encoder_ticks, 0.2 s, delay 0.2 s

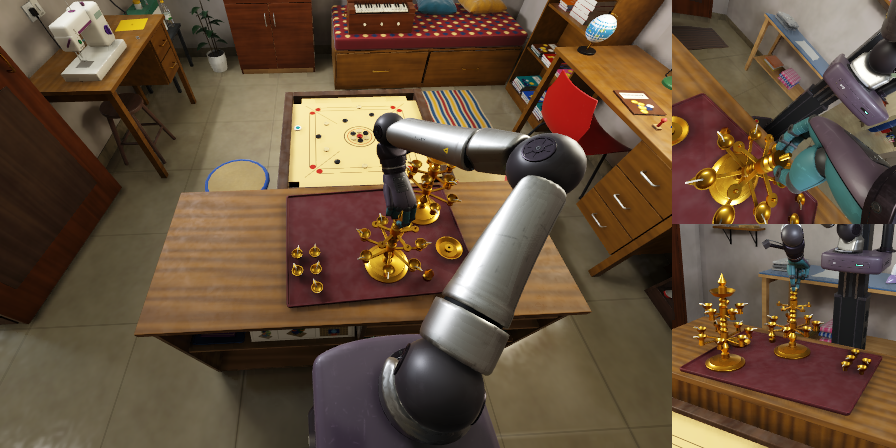R joints 38 66 60 80 132 -103 17, 487 -78 1062, 0 0 -100, -98 -20 0, 20, tips 12 29 124, 24 64 125, 6 63 125, -10 41 58, -22 41 52. Torso joints 842. Base. Head -6 54. Camera 16 146 1717, 58 -6 -81, -10 -100 0
2485,2794,2734,2962,3553,873,2239,20,12,29,124,24,64,125,6,63,125,-10,41,58,-22,41,52,842,0,0,2048,1983,2668

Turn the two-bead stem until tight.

2541,2800,2722,2927,3710,941,2477,3,20,60,112,22,48,120,5,48,118,-11,42,56,-22,42,51,842,0,0,2048,1984,2667
